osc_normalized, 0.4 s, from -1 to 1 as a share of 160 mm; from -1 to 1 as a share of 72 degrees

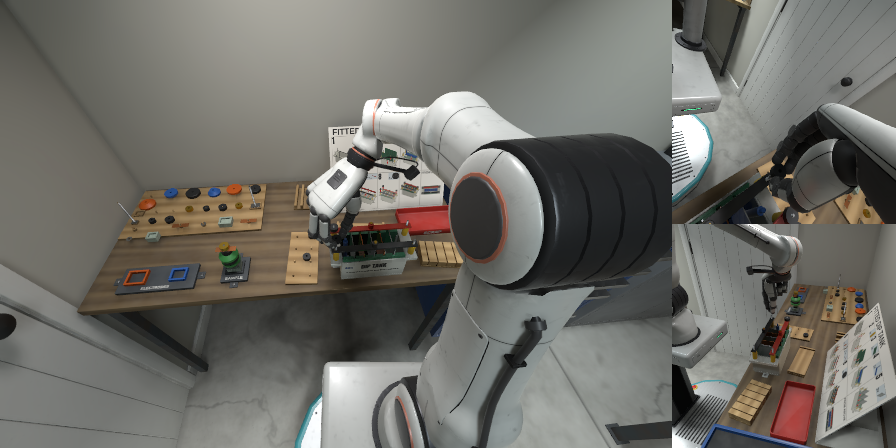R 442 158 187, -1 -1 -100, -58 81 0, 15, tips 21 48 176, 33 86 178, 8 83 178, -14 60 79, -31 59 72. Base. Camera 20 157 710, 66 0 -75, 1 -100 0

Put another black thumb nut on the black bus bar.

[0.006, 0.009, -0.091, 0.011, 0.018, 0.003, 1.00, -0.006, -0.005, 0.002, 0.000, 0.000, 0.000, 0.000, 0.000, 0.000, -0.001, 0.007, -0.005, 0.000, 0.000, 0.000, 0.000, 0.000, 0.000]
